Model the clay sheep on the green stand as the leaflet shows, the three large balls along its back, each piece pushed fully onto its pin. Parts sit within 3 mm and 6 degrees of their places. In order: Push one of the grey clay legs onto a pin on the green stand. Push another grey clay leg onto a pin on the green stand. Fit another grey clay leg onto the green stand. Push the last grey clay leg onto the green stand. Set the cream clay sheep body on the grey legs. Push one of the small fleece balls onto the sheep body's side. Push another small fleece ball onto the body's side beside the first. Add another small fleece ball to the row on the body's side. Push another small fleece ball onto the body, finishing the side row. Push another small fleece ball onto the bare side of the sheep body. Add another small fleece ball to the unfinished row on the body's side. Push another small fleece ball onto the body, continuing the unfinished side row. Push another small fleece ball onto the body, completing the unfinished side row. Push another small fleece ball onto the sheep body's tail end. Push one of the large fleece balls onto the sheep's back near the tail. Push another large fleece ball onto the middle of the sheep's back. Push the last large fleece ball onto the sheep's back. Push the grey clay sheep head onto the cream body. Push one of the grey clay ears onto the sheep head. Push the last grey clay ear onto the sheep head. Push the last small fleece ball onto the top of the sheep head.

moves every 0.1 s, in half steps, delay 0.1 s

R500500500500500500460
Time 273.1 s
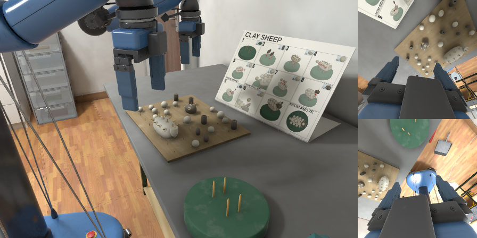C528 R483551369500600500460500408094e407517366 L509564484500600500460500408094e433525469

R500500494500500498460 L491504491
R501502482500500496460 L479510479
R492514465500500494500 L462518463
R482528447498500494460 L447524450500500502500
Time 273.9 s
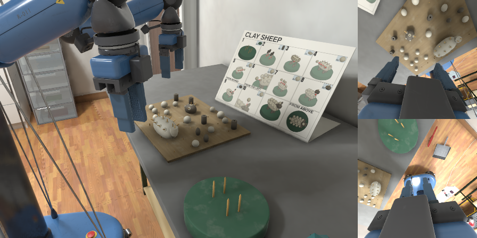C528 R477559352505600500460502408031e398522361 L488572466499600500460500408094e411531464

R489510481498500500500 L407516452500500504500
L403512457
R500500500 L400508463
L396502469500500504500
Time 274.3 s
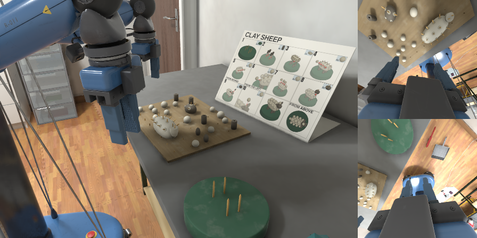C528 R476561350505600499460501408031e396523360 L467575456497600501460500408094e390530465

L393496477
L395490483500500502500
L396484491502500502500
L400478499502500504500
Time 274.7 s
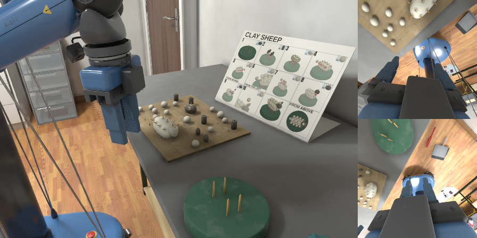C528 R476561350505600499460501408031e396523360 L443573452496600502460500408094e370525473

L414476504
L427476505
L443480506500500502500
L459484507502500502500
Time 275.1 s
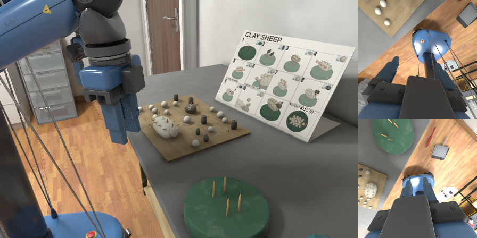C528 R476561350505600499460501408031e396523360 L427568453495600502460500408094e357517482

L476490504
hold
hold
hold
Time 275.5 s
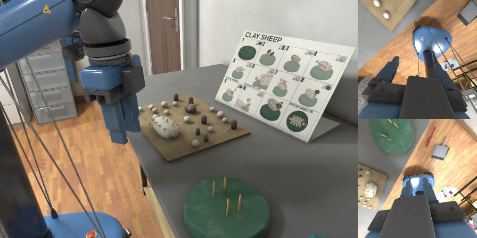C528 R476561350505600499460501408031e396523360 L424567454494600503460500408094e355515485

B501501503
B504503511
R500500500 B507507522
B510510533
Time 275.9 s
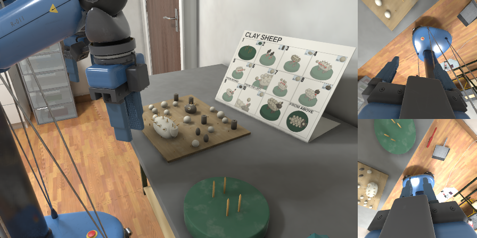C528 R480561354506600500463502407031e401523362 L424566456494600503463501407094e355515485

B514514543
B517517552
B519519560
B520521567
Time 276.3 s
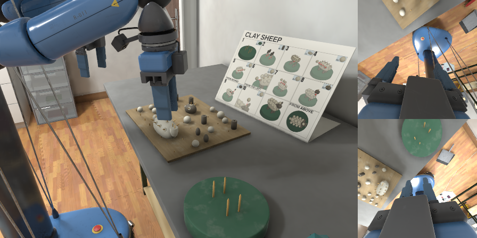C528 R499561378505600500478502402031e419523373 L428567470493600502478500402094e354515487

B522523572
B523524575
B523524577
B523525577
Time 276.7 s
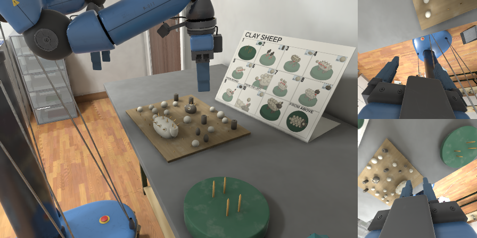C528 R519561416505600502501501400031e442523393 L428567490493600500501500400094e353515490

B523524576
B522523573
B520521568
B519520562
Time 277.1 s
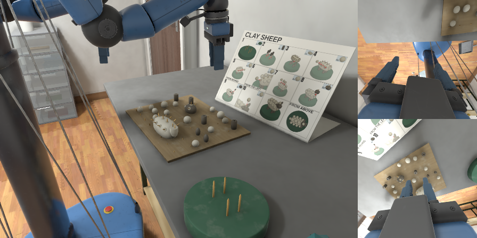C528 R529561458504600502523501403031e459523418 L425567509493600499523500403094e351515492

B517517554
B514514545
L499498499 B511511535
B508507525
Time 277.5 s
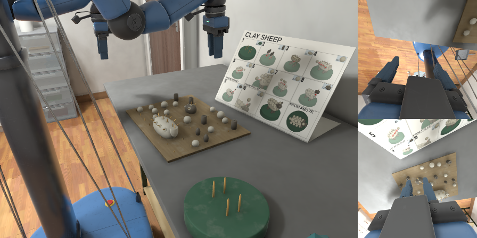C528 R530561485504600503537501407031e467523435 L420567521493600498537500407094e349515493

B505504514
hold
hold
hold
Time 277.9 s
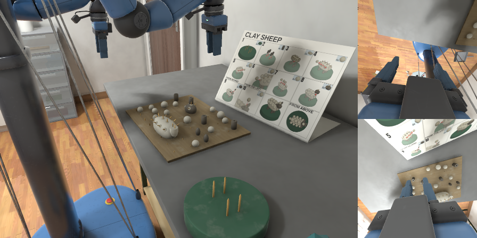C528 R530561489504600503539501408031e468523438 L419567523493600498539500408094e349515493

hold
hold
hold
R503508487
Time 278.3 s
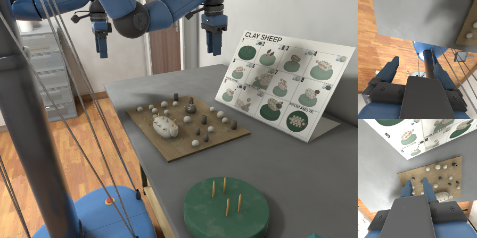C528 R530561489504600503539501408031e468523438 L419567523493600498539500408094e349515494

R507518471500502500500
R512528454498502501500
R514536442498502501500
R517544432498504501500
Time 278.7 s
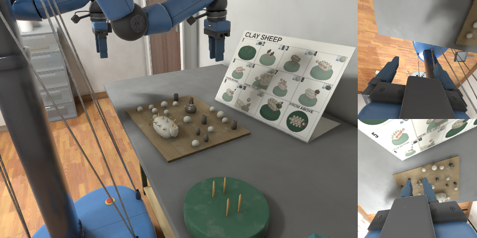C528 R532567480503600503538501407031e466524434 L419566523493600498539500408094e349515494

R517548426498504501500
R519550422498504501500
R519552422498504501500
R519552422498504501500
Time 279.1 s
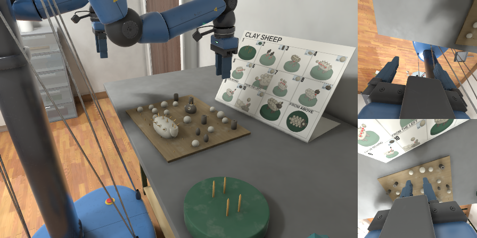C528 R537578463502600502535501406031e464526427 L419566523493600498539500408094e349515494

R519550422497502503500
R518548428498502501500
R516546438498504501500
R513542450
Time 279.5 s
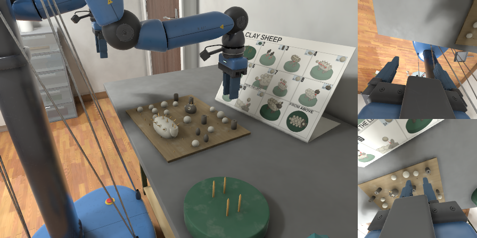C528 R540589447500600501533501405031e464527422 L419566523493600498539500408094e349515494

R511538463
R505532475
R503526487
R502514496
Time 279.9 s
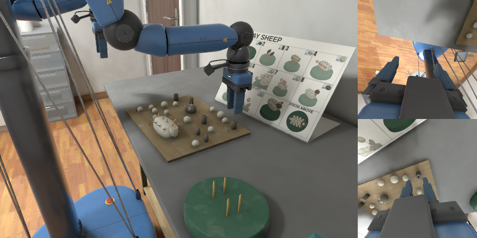C528 R542597442500600500532500405031e466527421 L419566523493600498539500408094e349515494

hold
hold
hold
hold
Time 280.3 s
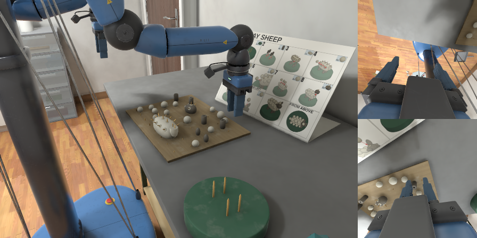C528 R542597441500600500532500405031e466527421 L419566523493600498539500408094e349515494

hold
R493488501500498497500
R481480502502494493500
R468486505504488489500
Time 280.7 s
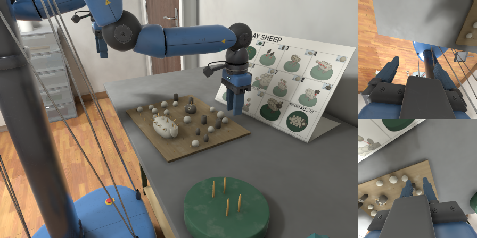C528 R541595442503600501534500406031e462528420 L419567523493600498539500408094e349515494

R458500509506484485500
R456510510507484484500
R461516506507486486500
R474522503504490492500
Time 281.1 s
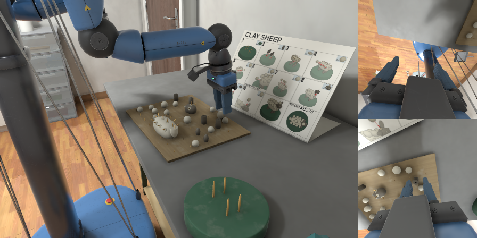C528 R531596443513599507545500411031e448531417 L418566523493600498539500408094e349515494

R487526503502494496500
R497518503
R500506500502500499500
R500500500
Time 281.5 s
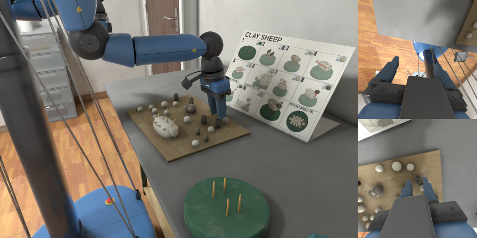C528 R530600444515599508547500412031e445531416 L419566523493600498539500408094e349515494

hold
hold
hold
R500514500
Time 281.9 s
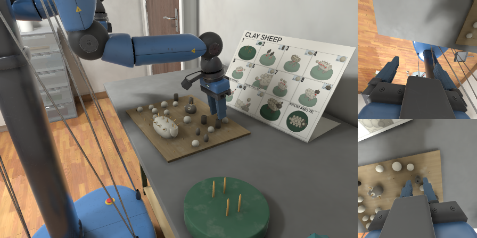C528 R530600444515598508547500412031e445531416 L419566523494600498539500408094e349515494

R501530502
R501534502500498500500
R500528500
R499520498
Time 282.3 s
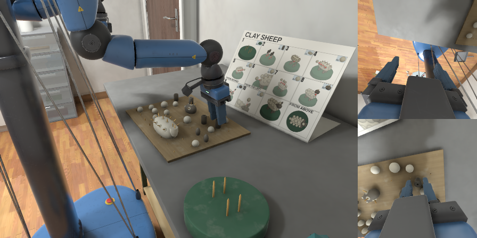C528 R530607444515599508548500412031e446531416 L419566523493600498539500408094e349515494

R500514500
hold
hold
R500500500
hold
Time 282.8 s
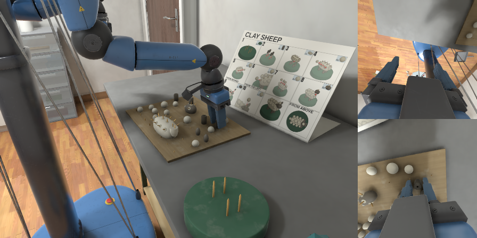C528 R530609444515598508548500412031e447531417 L419566523493600498539500408094e349515494

R500500500500500500470
hold
hold
hold
hold
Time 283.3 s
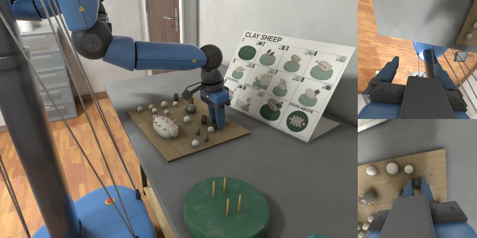C528 R530609444515598508548500412018e447531417 L419566523493600498539500408094e349515494

hold
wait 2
R499480498
R498462491
R497456468500502500500
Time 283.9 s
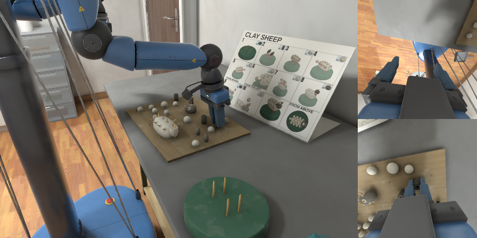C528 R530606444515598508548500412018e445531416 L419566523493600498539500408094e349515494

R496456441
R492464418498502501500
R491472404498504501500
R490478397
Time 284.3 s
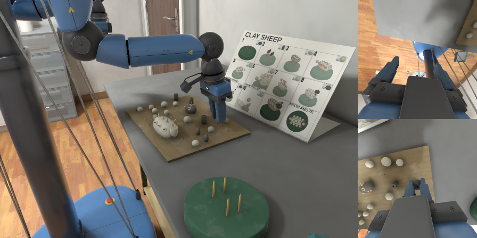C528 R529597429515598508547500412018e440531414 L419567523493600498539500408094e349515494

R492480395499504498500
R492480395497504500500
R490480397498504501500
R493480397498504501500
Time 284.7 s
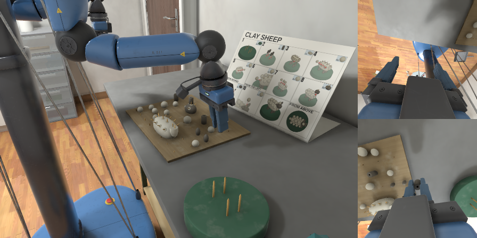C528 R526592407516598508544500410018e438531414 L419566523493600498539500408094e349515494

R493480397497504500500
R492480395497504500500
R492482395498504501500
R493484400498504501500
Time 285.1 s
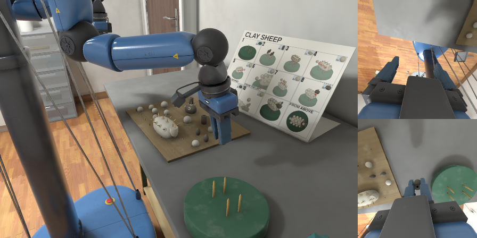C528 R524588384516598507542500409018e443531412 L419566523493600498539500408094e349515494

R493486407
R492492418500502500500
R494500433500504500500
R497512456
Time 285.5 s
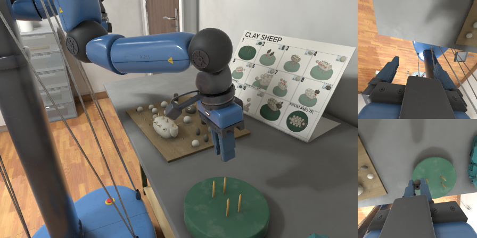C528 R523586365516598507540500408018e449530406 L419566523493600498539500408094e349515494

R498518476
R500512487
hold
hold
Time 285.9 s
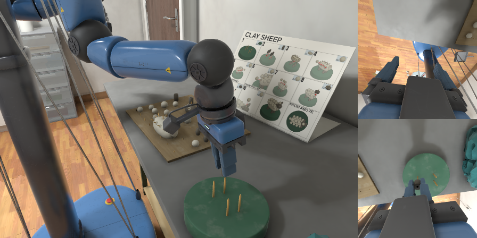C528 R522589359516598507539500408018e450530405 L419566523493600498539500408094e349515494

hold
R500504503
R501510504
R500514503
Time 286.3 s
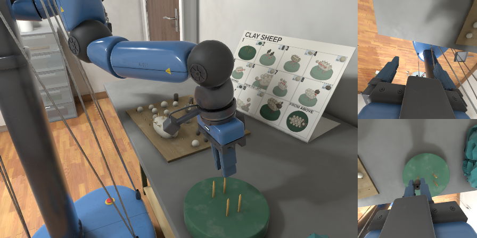C528 R523590360516598507539500408018e450530405 L419566523493600498539500408094e349515494

R500516500
R500520500
R500524500
R498528501
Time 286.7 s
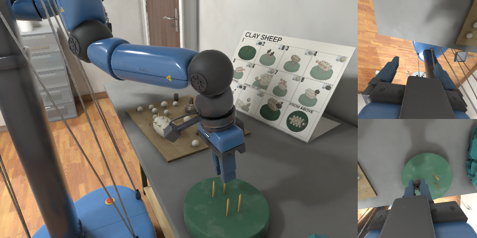C528 R523594360516598507539500408018e450530405 L419566523493600498539500408094e349515494

R498530501
R500530500
R500528500
R500520500
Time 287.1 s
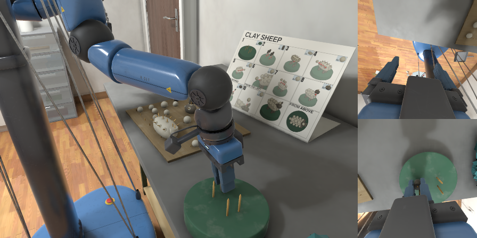C528 R522601360516598507539500408018e451530405 L419566523493600498539500408094e349515494

R500512500
R500506500
hold
hold
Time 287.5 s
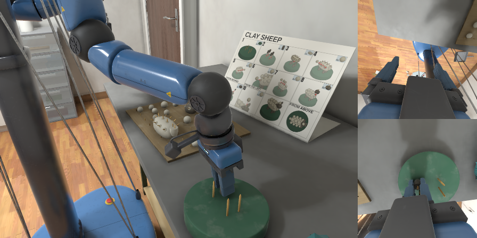C528 R522602360516598507539500408018e451530404 L418567523494600498539500408094e349515494

hold
R500506500498500501510
R500506500498500501507
hold
hold
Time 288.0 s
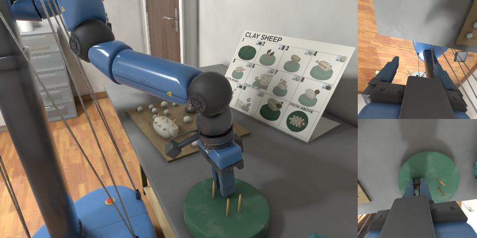C528 R522602360516599506539500408021e451530404 L418567523494600498539500408094e349515494

R500504500500500500500
hold
hold
hold
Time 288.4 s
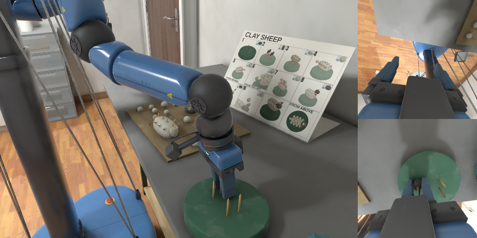C528 R522603360516599506539500408025e451530404 L419566523493600498539500408094e349515494

hold
R500484500500500500505
R501470502
R501458504
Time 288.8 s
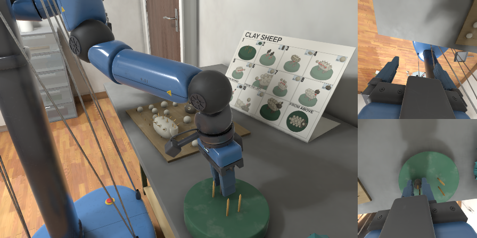C528 R523599360516598506539500408025e450530405 L419566523493600498539500408094e349515494

R499452511
R498458533500500503500
R497466557500498503500
R495480576498496504500
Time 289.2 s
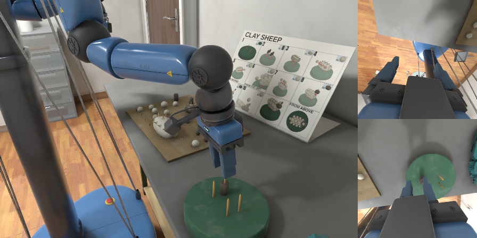C528 R522590367515599506539500408030e447531408 L419566523493600498539500408094e349515494

R497492591498498504500
R496498599499498506500
R494500603499496506500
R496502605498496504500
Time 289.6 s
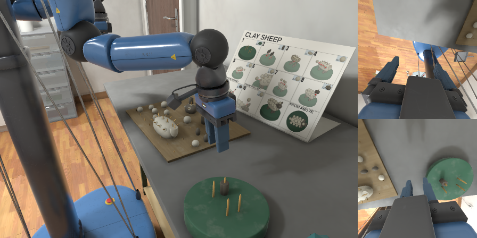C528 R521589389511599504541500409030e440531414 L419566523493600498539500408094e349515494

R496502605498496504500
R496502605499496506500
R496502605499496506500
R496502605499496506500
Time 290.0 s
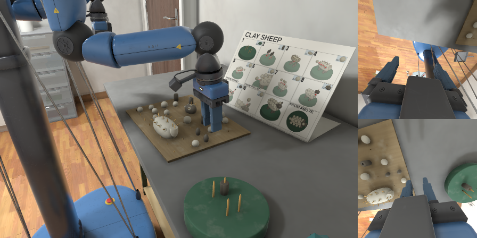C528 R520589412507600502544499410030e436531414 L419566523493600498539500408094e349515494

R496502605
R496502605501498504500
R496504605499496506500
R497508601499496506500
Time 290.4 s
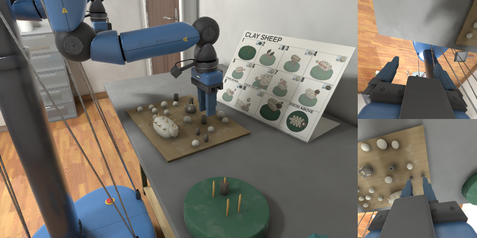C528 R519590435503600501546499411030e440531414 L419566523493600498539500408094e349515494

R497514593499498506500
R499526571501498504500
R501536548
R500538526
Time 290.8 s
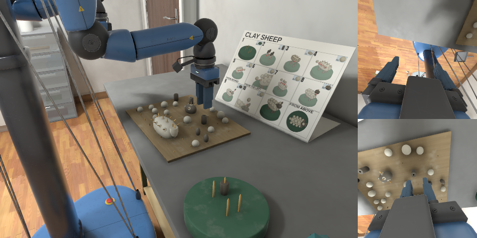C528 R518595450500600500547500412030e446531417 L419567523493600498539500408094e349515494

R499532508
R500518500
R500506500500500500500
R500500500
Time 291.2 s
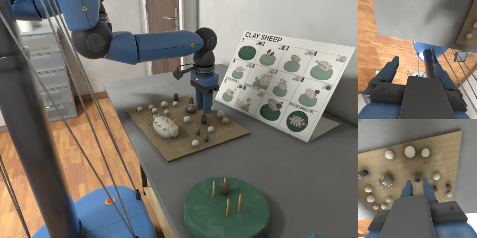C528 R518600452500600500547500412030e446531418 L419566523493600498539500408094e349515494

hold
R500502500
R499516498500498500500
R500528497
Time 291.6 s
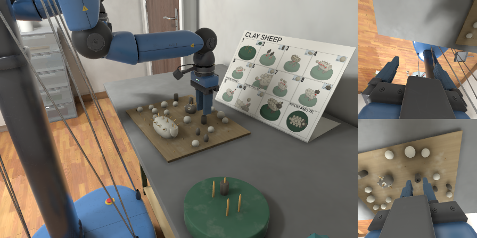C528 R518601452500600500548500412030e447531418 L419566523493600498539500408094e349515494

R502532499
R500530500
R500522500
R500514500
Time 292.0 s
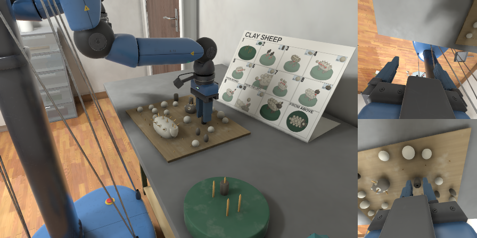C528 R518608451500600500548500412030e448531418 L419566523493600498539500408094e349515494

hold
hold
R500500500
hold
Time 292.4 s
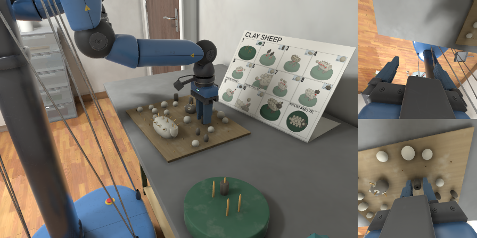C528 R518609451500600500548500412030e448531419 L419566523493600498539500408094e349515494

R500500500500500500470
hold
hold
hold
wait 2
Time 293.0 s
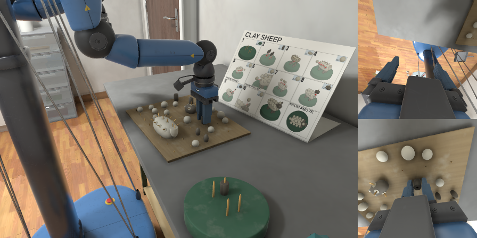C528 R518609451500600500548500412018e448531419 L419566523493600498539500408094e349515494

hold
hold
R500480500
R501462494
R501458470
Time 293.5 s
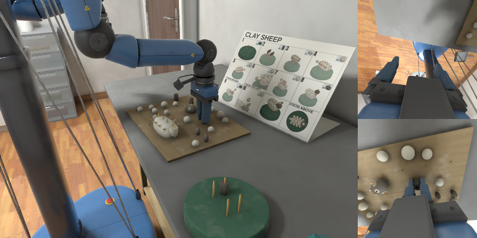C528 R518606451500600500548500412018e447531418 L419566523493600498539500408094e349515494

R504460442500498500500
R506466420
R509476404
R510482399498498501500
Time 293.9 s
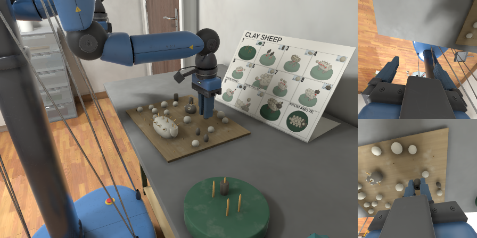C528 R519598437500600501549501413018e442531415 L419567523493600498539500408094e349515494

R510484399
R508484400497498500500
R508484400
R510484399497498500500
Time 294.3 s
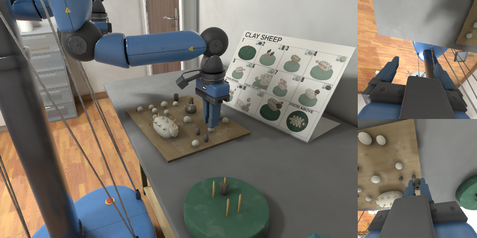C528 R521594415500600501550501414018e442531414 L419566523493600498539500408094e349515494

R511484397
R510484396498498501500
R510484399
R510486399499498498500
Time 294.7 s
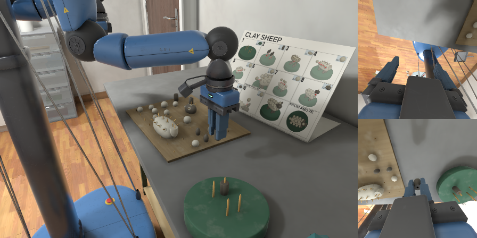C528 R523590393500600501551501414018e447531412 L419566523494600498539500408094e349515494

R510486399499496498500
R509484397
R509484397498498501500
R511486403
